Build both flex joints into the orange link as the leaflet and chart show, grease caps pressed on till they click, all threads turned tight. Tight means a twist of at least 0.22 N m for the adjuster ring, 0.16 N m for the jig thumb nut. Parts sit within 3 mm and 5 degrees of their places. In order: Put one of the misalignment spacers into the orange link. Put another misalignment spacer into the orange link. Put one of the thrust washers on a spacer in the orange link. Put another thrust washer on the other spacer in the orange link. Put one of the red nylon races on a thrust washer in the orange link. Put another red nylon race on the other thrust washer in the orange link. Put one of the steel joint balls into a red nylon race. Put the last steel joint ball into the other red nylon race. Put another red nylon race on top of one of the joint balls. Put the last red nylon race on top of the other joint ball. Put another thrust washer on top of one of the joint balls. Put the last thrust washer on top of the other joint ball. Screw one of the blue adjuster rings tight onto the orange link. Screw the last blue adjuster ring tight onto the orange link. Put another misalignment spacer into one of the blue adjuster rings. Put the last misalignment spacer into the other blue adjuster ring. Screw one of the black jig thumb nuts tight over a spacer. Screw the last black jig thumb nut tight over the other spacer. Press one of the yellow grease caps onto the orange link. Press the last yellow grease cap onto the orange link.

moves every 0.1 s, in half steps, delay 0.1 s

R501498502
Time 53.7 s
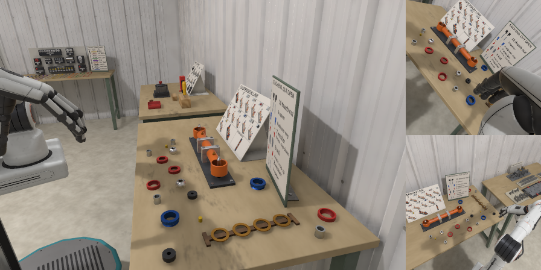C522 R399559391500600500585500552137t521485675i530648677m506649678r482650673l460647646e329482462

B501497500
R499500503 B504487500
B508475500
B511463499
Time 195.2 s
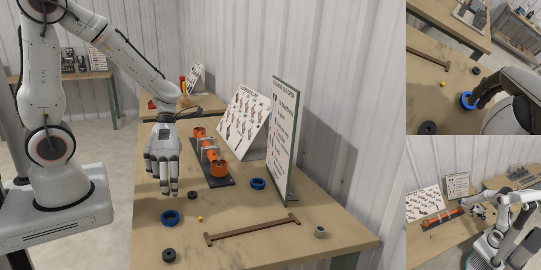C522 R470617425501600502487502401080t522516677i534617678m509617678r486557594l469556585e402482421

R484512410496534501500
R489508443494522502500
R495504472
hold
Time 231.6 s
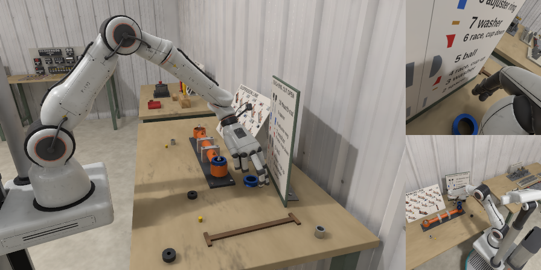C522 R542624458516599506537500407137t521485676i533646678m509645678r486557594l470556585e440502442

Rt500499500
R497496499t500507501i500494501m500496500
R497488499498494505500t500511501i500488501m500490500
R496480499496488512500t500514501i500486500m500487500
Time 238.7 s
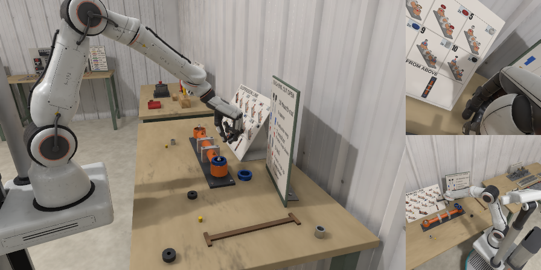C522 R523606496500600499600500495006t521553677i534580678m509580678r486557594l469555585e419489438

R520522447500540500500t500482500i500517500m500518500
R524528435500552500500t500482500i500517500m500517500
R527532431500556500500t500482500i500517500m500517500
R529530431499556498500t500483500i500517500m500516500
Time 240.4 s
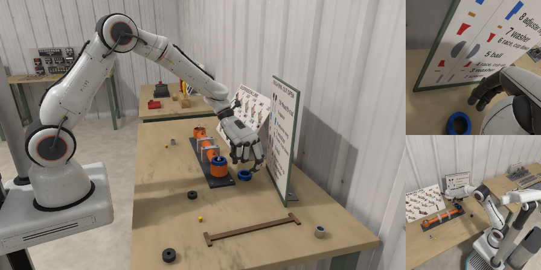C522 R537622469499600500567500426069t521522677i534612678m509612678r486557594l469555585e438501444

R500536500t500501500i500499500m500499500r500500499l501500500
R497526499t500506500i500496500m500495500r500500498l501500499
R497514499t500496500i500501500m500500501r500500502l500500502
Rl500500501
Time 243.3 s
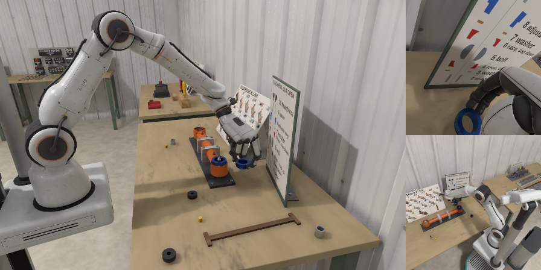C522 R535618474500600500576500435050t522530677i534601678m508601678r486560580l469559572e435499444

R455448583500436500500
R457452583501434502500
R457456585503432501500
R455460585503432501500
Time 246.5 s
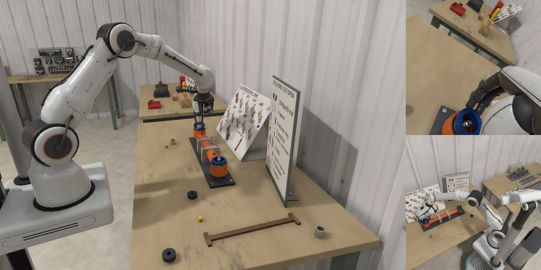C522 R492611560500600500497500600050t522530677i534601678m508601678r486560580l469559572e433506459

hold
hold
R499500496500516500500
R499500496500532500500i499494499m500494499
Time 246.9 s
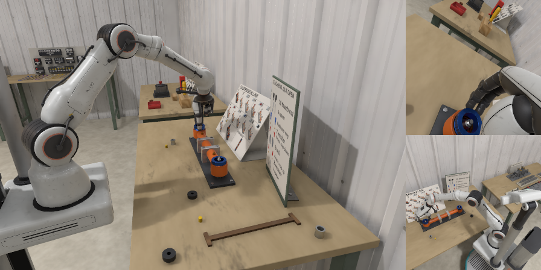C522 R492612560499600500501500600050t521530676i534600678m508601677r485561579l469559572e432506459

R499500496499542498500
R499500496499546498500
R499500496499546498500
R496500495499542498500
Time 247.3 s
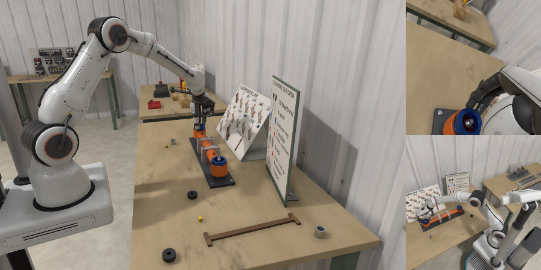C522 R492612560499600500530500595050t521530676i534601678m508601678r485561579l469559572e428502457

R496498495499536498500
R497498497497532499500
R497498497497532499500
R496498495499532498500
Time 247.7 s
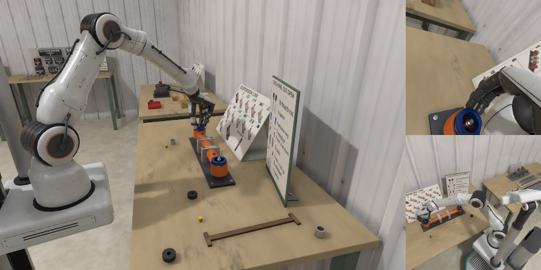C522 R492612560499600501558500582050t520531676i534601678m508602678r485561579l469559572e422499457

R496498495499532498500
R497498497497532499500t503514498
R497498497497534499500
R496498495497534499500
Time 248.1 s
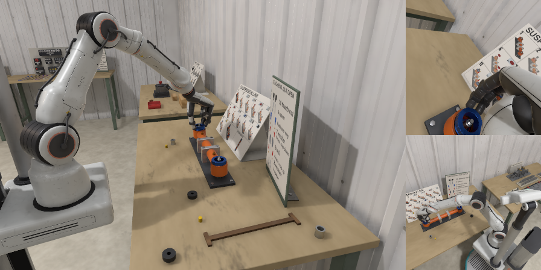C522 R492612560500600501574500567050t520531676i534601678m508602678r485561579l469559572e420498458

R499498496497530499500
R499498496497518499500i499491498
hold
hold
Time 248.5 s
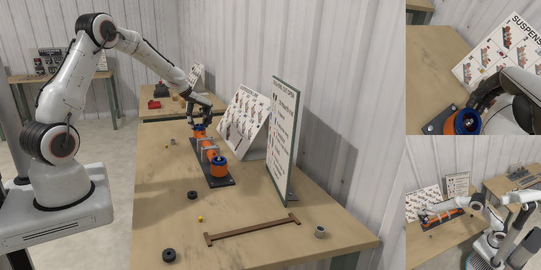C522 R492612560500600501585499553049t521531676i534602678m508602678r485561579l469559572e418499460

Rt502513498
Rt501506499i499496499m500496499
Rt500499500i500501500m500500501
Rm500501500
Rt500498500i500501500m500502500
Rt500498500i500502500m500502499
R501498497t500497500i500503500m500503500
R510498505t500492500i499508500m500508500r500497504l500499502
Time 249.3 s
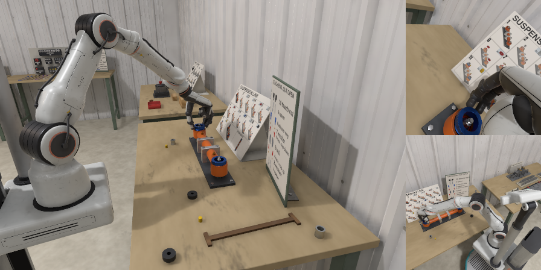C522 R492612560500600500585500553055t521529677i534605678m508605678r485561579l469559572e418499460

R519498517m500506500r500497509l501497508
R514498540i500504500r501497509l500498505
R508496561r501500504l501497505
R527496560t502507500r500500503l501498504
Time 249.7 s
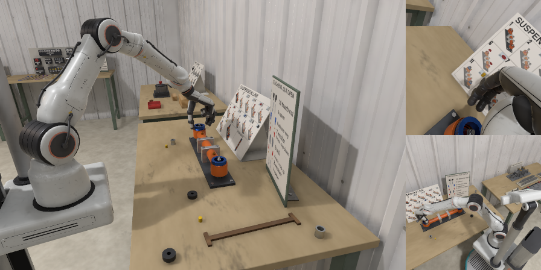C522 R494612566499600500585501553078t520513677i534612678m508612678r486557588l469557578e420502464

R553498543t500511500r500500503
R572498507502500499500t497512500m501500500l501500503
R573498473t493510500r500500503
R544498438t489505499l500501502
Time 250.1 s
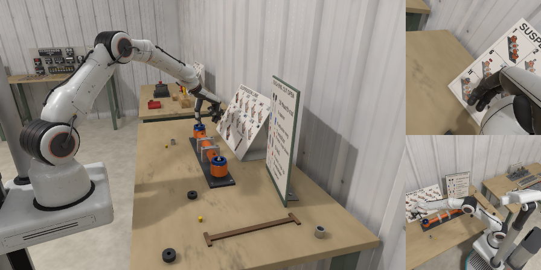C522 R507612572499600499585501552063t527528677i534612678m509612678r486557592l470555583e428512470

R507498421t491498500
R466498433t494494500
R442500454t497491500
R429500491t501490501
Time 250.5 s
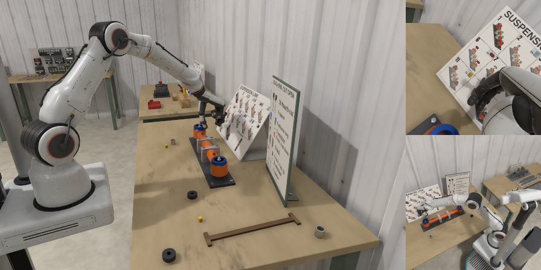C522 R504612559500600501585500553062t514528676i534612678m509612678r486557593l470555584e424502461

R434498523t505490501
R457498553t509495501
R487498568t510501501
R523498562t509507500
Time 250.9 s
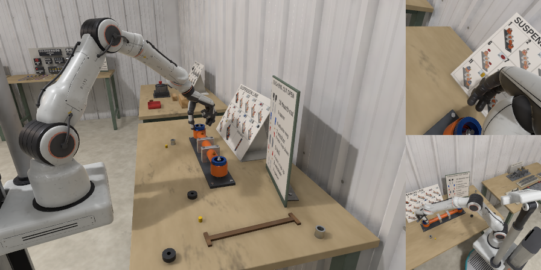C522 R494612566500600500585500553079t518511677i534612678m509612678r486557593l470555584e420502463

R552498541t504511500
R570498507t500512499
R571498473t495510499
R545498440
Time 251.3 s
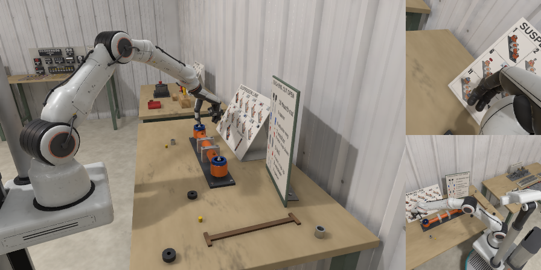C522 R505612573499600499585501552067t532524676i534612678m509612678r486557593l470555584e426511471

R507498423t489498500
R466498431t491493501
R439500453t494488502
R427500491t499488502
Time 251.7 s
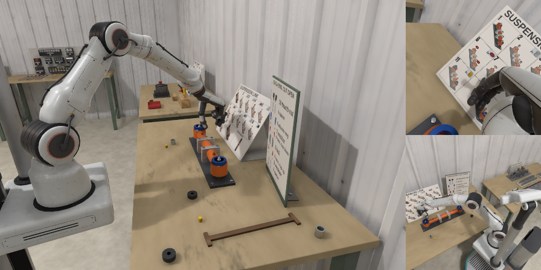C522 R506612559500600501585500553061t516530675i534612678m509612678r486557593l470555584e426505463

R432500523t505490501
R456498551t508496501
R489498565t509501501
R523498562t507506500
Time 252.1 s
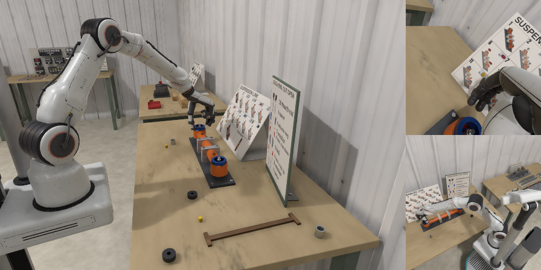C522 R494613568500600500585500553080t520511677i534612678m509612678r486557593l470555584e421504466

R553498543t504510500
R570498507t500512499
R571498473t494511499
R545498440t491506499
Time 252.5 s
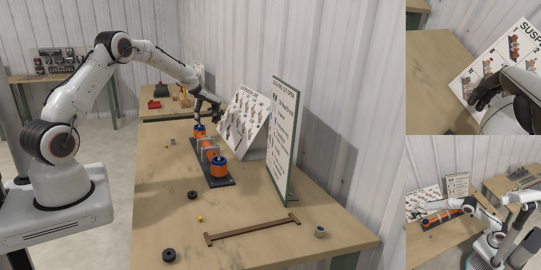C522 R507613572499600499585501552064t531526676i534612678m509612678r486557593l470555584e428512470

R507498423t489499500
R468498431t491493501
R440500455t494488501
R429500491t499487501
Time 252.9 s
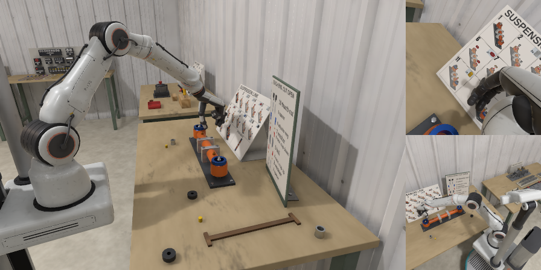C522 R506613559500600501585500553060t516530676i534612678m509612678r486557593l470555584e426505463

R432500517t505489501
R448498514t508495501
R465500495t508500501
R481500488t504503500
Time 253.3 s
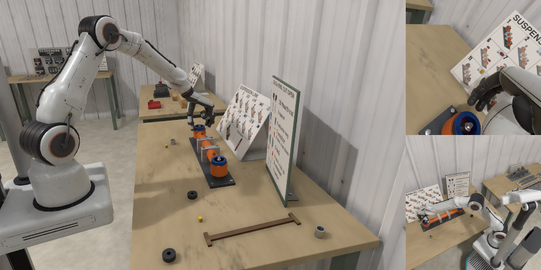C522 R492613561500600500585500553074t520517677i534612678m509612678r486557593l470555584e419500461

Rt501504500
Rt500504500
hold
R499496504
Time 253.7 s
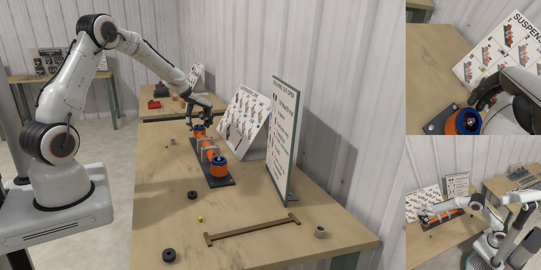C522 R492613560500600500585500553070t521521677i534612678m509612678r486557593l470555584e419500461

R501496540
R509498575
R536500581
R568498561
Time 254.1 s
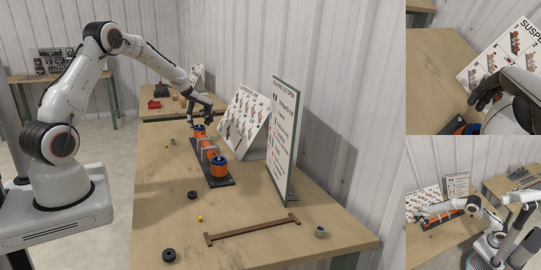C522 R495613573499600499585501553070t522520677i534612678m509612678r486557593l470555584e422508470

R589496512
R590496467
R552494425
R503494406
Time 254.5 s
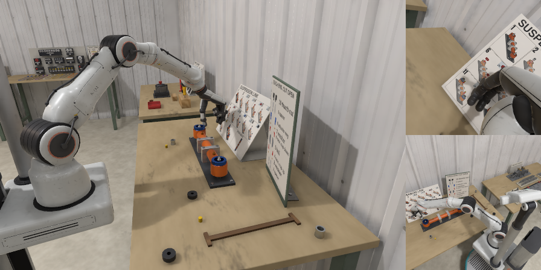C522 R511613572499600499585501553069t522521677i534612678m509612678r486557593l470556584e429514472

R458494421
R429500453t500496500
R422502495t502494500
R429500529
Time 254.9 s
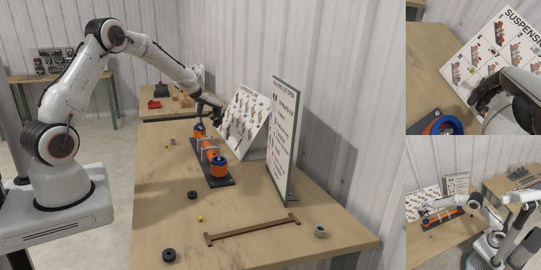C522 R502613558500600501585499553068t516522676i534612678m509612678r486557593l470555584e424502461

R451498559t508499501
R476498576t508504501
R521498573t505507500
R562498557
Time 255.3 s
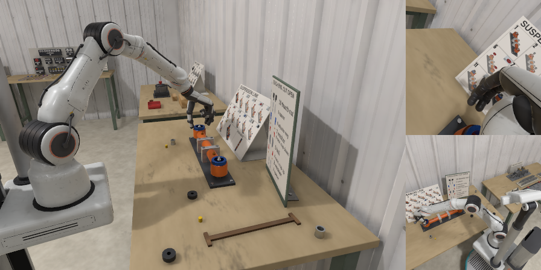C522 R495613573500600499585500553071t524519677i534612678m509612678r486557593l470555584e422508470

R586498510t498502500
R588496467
R553494427t497500500
R504494408
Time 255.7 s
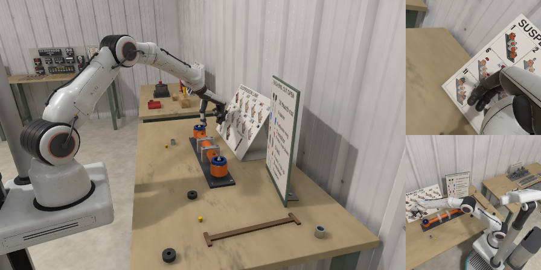C522 R511614569499600499585501553068t522522677i534612678m509612678r486557593l470556584e430512469

R458496421
R429500455
R421500493t503494501
R427500521t506492501
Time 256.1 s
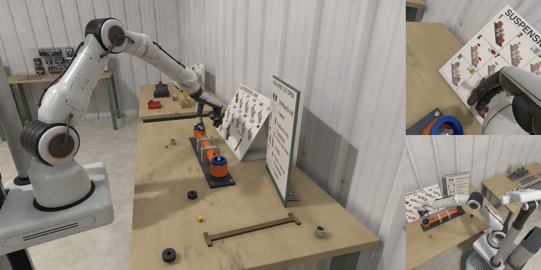C522 R500613558500600501585499553068t514522676i534612678m509612678r486557593l470556584e422501461

R445498517t509496501
R465500497t509501500
R483500489t502503500
Rt499503500
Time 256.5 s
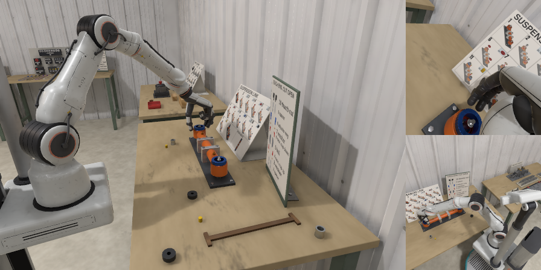C522 R492614560500600500585500553072t524518677i534612678m509612678r486557593l470556584e419500461

Rt497502500
hold
Rt499503500i500497500m500496500
Rt500505500i500495500m500494500
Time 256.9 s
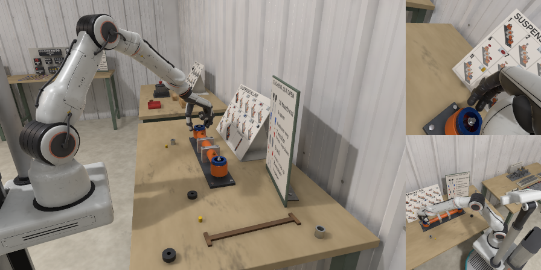C522 R492614560500600500585500553070t521521677i534612678m509611678r486557593l470556584e419500461

Ri500495500m500494500
Rt500505500i500494500m500494500
Rt500505500i500494500m500494500
Ri500494500m500499500
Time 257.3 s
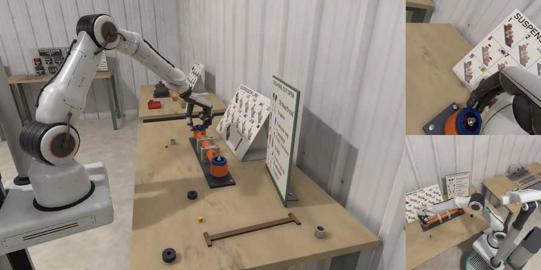C522 R492613560500600500585500553056t522527677i534604678m509604678r486557593l470556584e419500461

Rt500505500i500494500
Rt500501499i500500499
Rt500509498i499495499m499493498r500500499l501500499
Rt501519496i498490498m499488497r500500496l501500496
R499498496500502500500t502526494i498485497m499485495
R499498496500514500500m500486496r500500496l501501496
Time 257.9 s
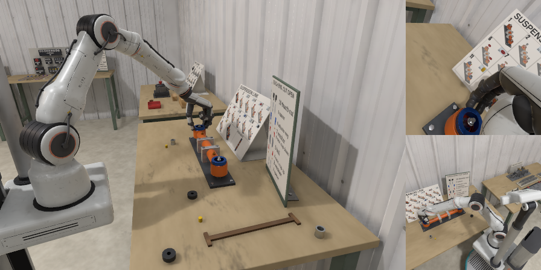C522 R492614560500600500585500553050t522531676i534601678m509603678r486557591l470556582e419500461

R499498496500528500500i498486497m500485496r500500496l501501496
R499498496500544500500r500500496
R498498494498554501500t505526494r500501496l500501497
R498498494498552501500m499484495r500501496l500501497
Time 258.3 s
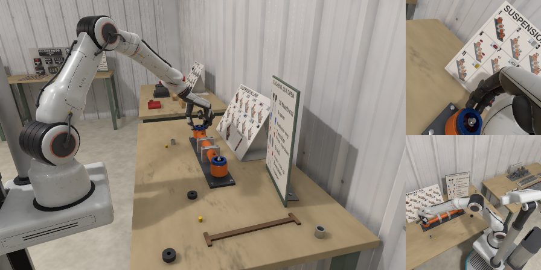C522 R492613560500600501593500536049t519532676i534600678m509603678r486557586l470557578e417501463

R499496496498544501500
R498496494498536501500t507525494r499501497l500501497
R498498494498530501500
R498498494498520501500t510526494r499502498l500501498
